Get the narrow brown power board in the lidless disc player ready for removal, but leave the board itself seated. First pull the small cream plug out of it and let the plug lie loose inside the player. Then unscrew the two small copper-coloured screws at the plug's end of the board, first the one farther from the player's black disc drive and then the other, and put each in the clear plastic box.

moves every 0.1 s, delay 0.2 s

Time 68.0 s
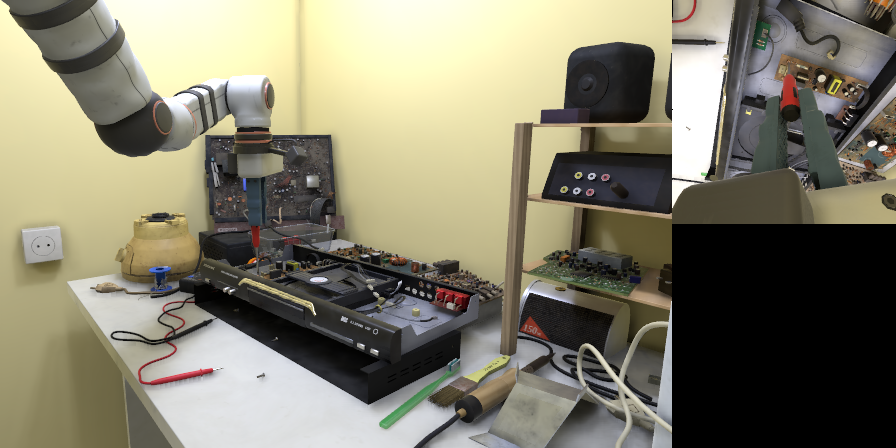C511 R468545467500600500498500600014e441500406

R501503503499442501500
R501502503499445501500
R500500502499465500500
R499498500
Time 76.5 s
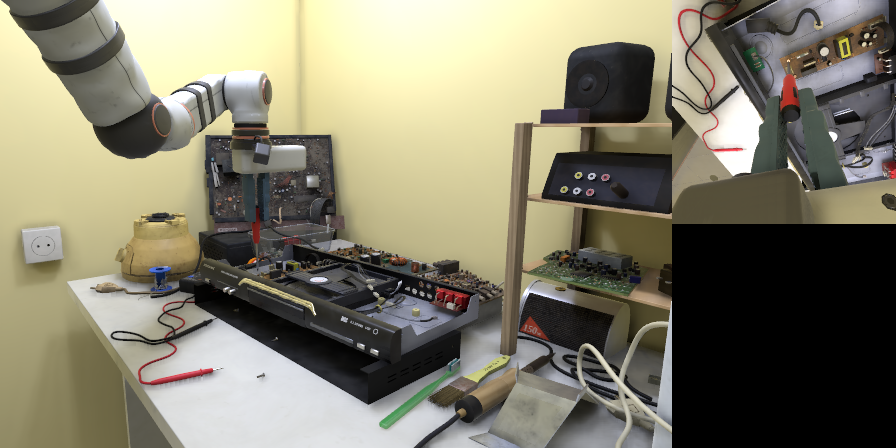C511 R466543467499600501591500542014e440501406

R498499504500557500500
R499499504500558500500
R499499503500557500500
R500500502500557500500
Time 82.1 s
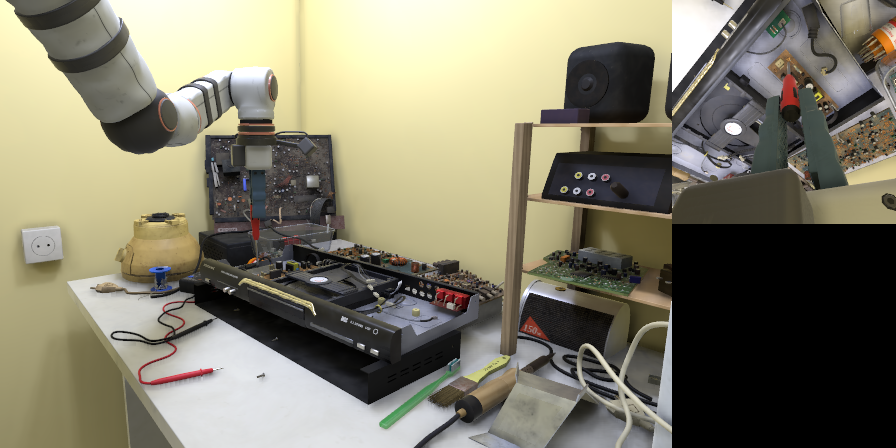C511 R469541467499600499494500600014e442500406

R497498497500557500500
R498499497500557500500
R498499497500557499500
R499500497499557500500
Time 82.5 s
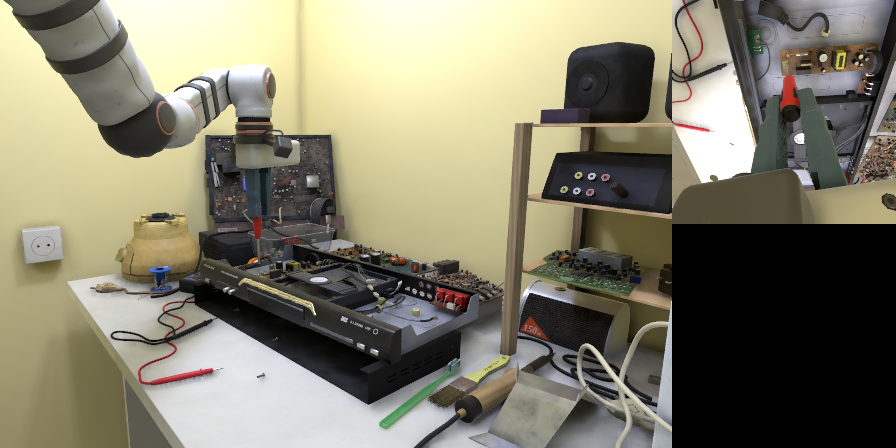C511 R468541466499600501573500569014e442501405

R499499498500557500500
R500499499500557500500
R501499500500557500500
R502499500499558500500
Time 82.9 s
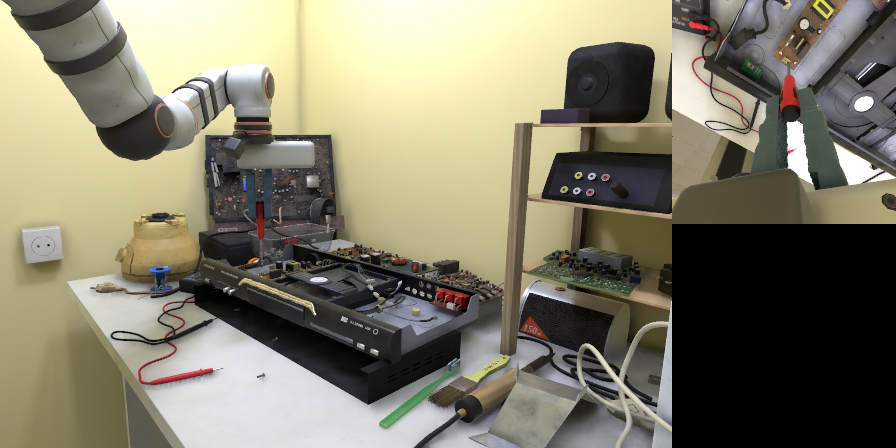C511 R468541465500600501599500488014e442502404

R502499500500557500500
R503500500500557500500
R503500500500557501500
R503501501500557501500
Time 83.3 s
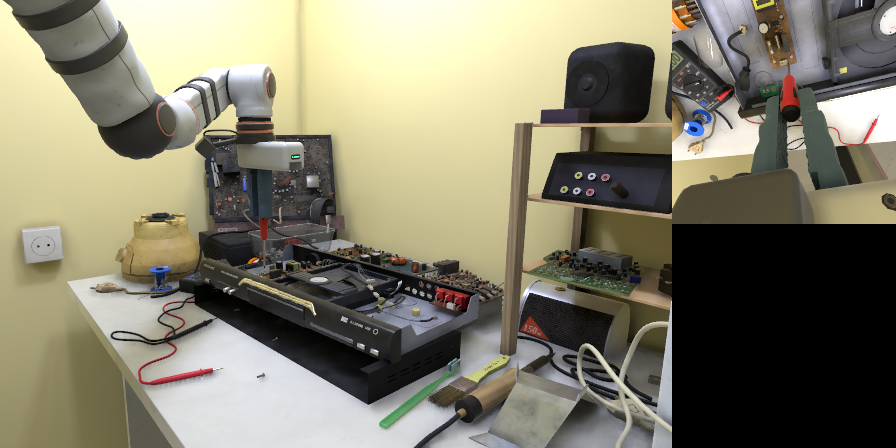C511 R469541465501600500554500416014e442501405

R504503501500557500500
R503503500500557500500
R503503500501557500500
R503503499501557500500
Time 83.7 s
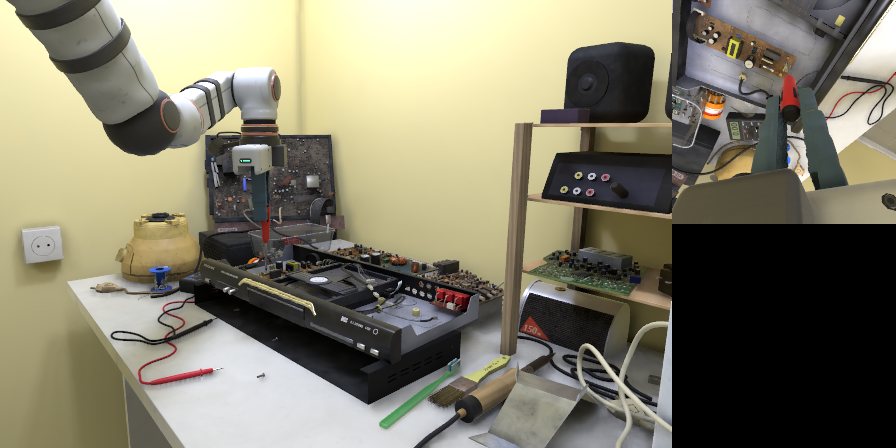C511 R471542466501600499469500405014e443500405

R503503498501557501500
R502504497501557501500
R502504497501553500500
R501504498500532499500
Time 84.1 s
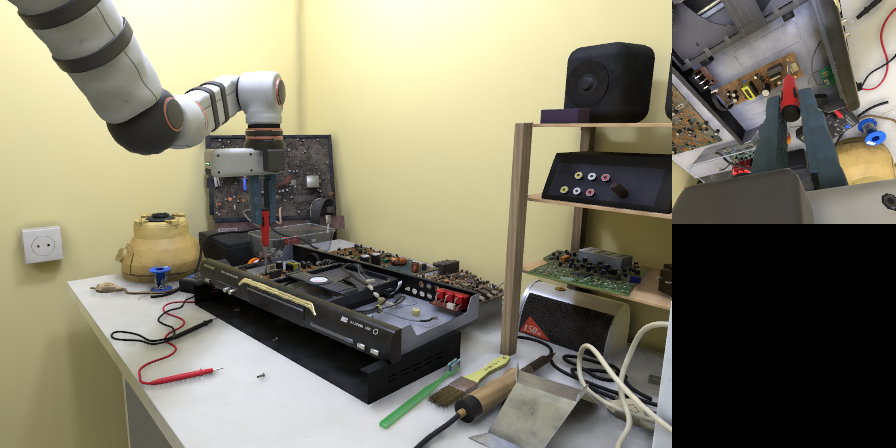C511 R473544465500600499407500463014e445500405

R499504498500511500500
R499503499
R499502499
hold
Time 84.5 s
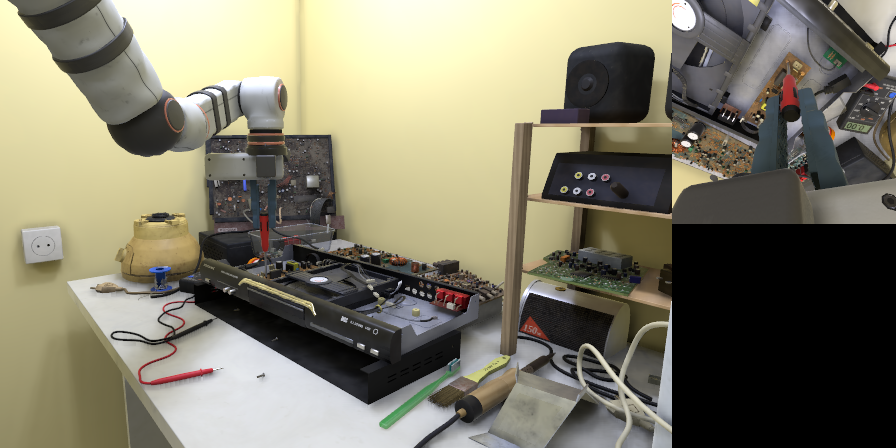C511 R473546465500600500400500491014e445500404

hold
R498503501500475500500
R497503502500451500500
R496503502500443499500
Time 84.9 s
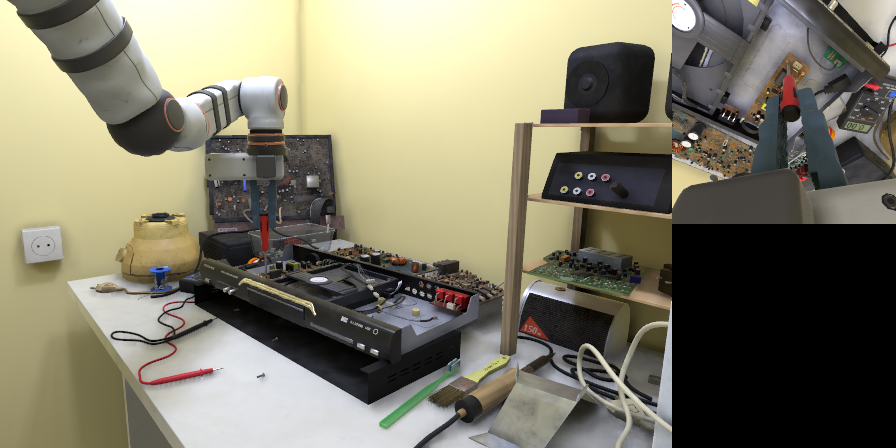C511 R473546465500600500403500476014e445500404

R495503501499442499500
R495503500499441500500
R495503500499441500500
R495503499500441499500
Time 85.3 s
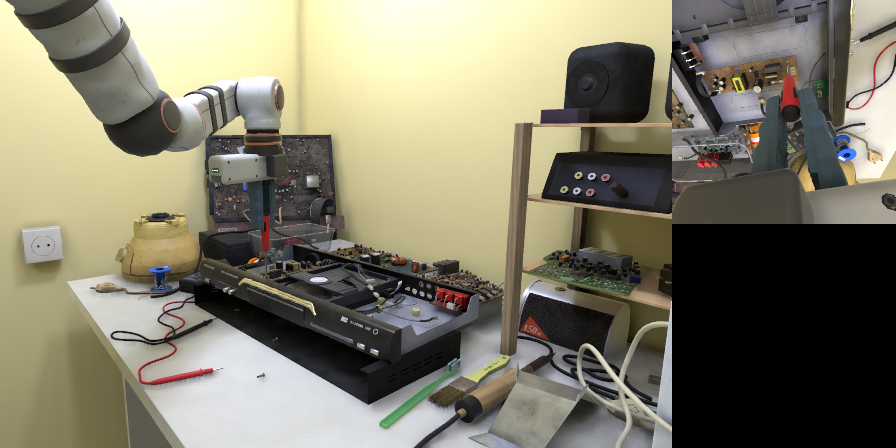C511 R472546466500600500455500411014e444500405

R495503498500441499500
R496503497500442499500
R496503497500442499500
R497503497500442499500
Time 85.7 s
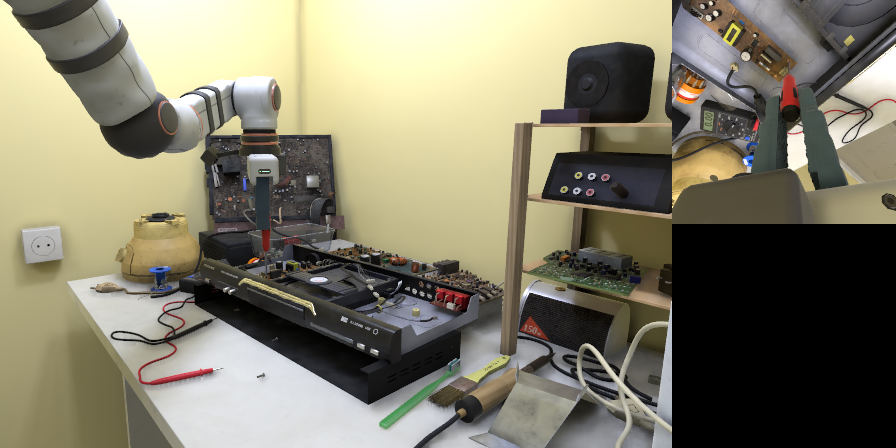C511 R470546465500600500540501408014e443501404

R498503496500442500500
R499503496500441500500
R499503496500441500500
R500503496500442500500
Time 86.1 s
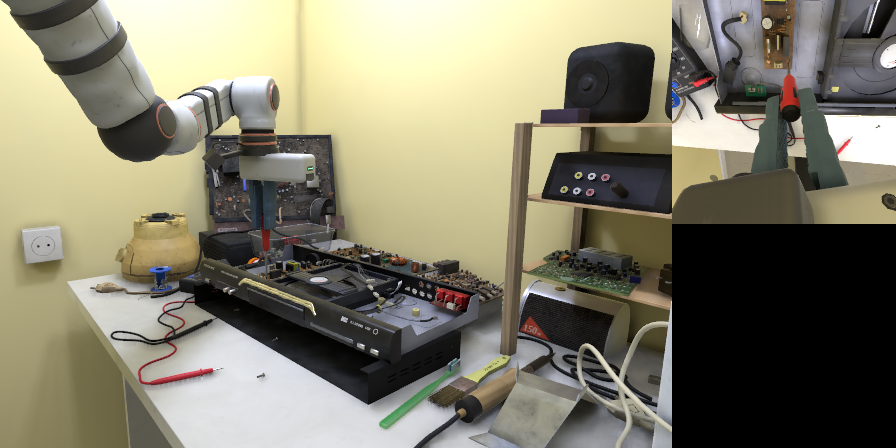C511 R470546463500600500596500473014e443502403

R500503497500442500500
R501503497500442500500
R502503498500442500500
R502503499500442501500
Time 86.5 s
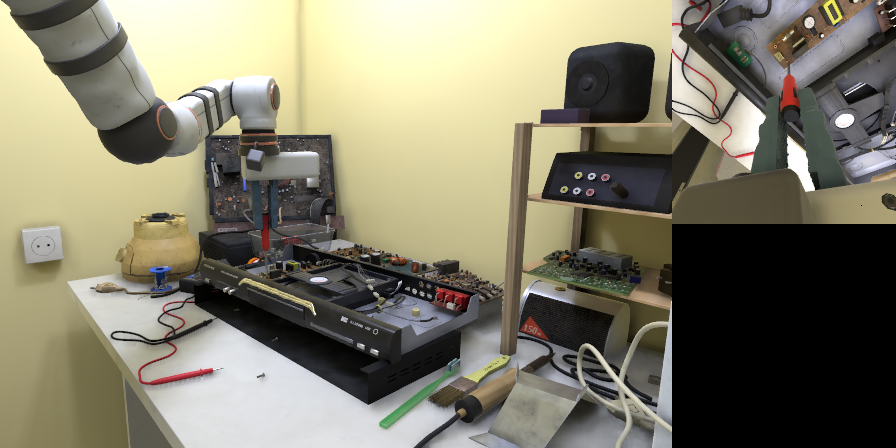C511 R471546462500600500583500556014e443503402

R502503499500442501500
R502503500500441501500
R502503501500441501500
R502503502499442501500
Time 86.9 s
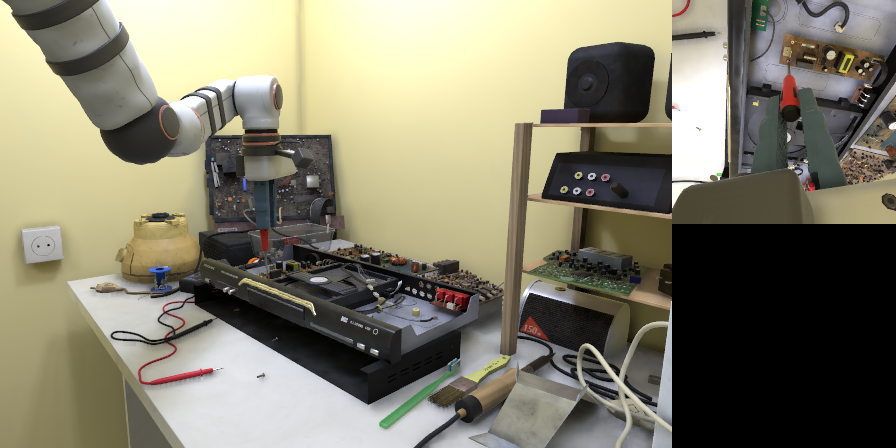C511 R473546462501600500509500600014e444502401

R501503502499442501500
R500503503499442501500
R500503503499446501500
R499500502499466501500
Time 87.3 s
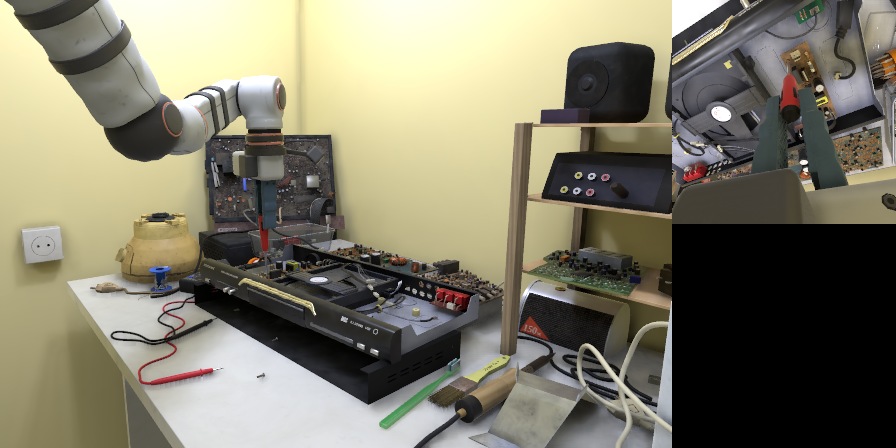C511 R474546463501600500430500571014e445501403

R499497500499487501500
R499494499500497500500
R498492499
R498495499
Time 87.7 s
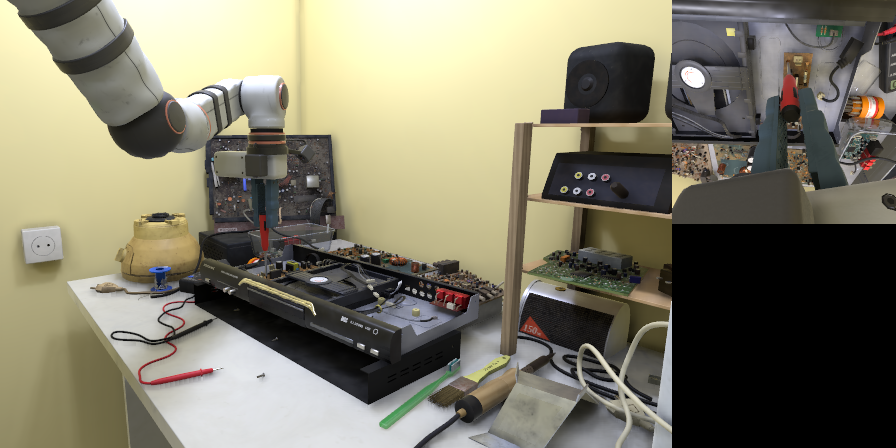C511 R474545464500600500411500546014e445501403

hold
hold
R499499498500524500500
R498499496500549500500
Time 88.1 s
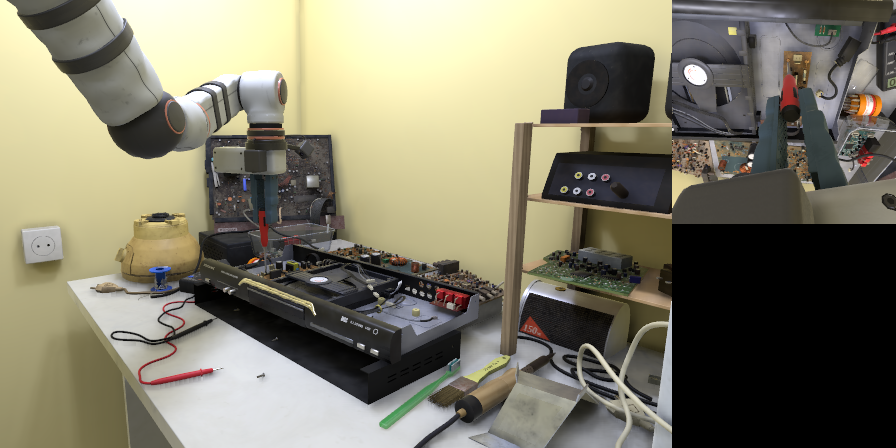C511 R474544464500600500411500546014e445501403

R497499496500557500500
R497500496501557500500
R496500496501557499500
R495500497500557499500
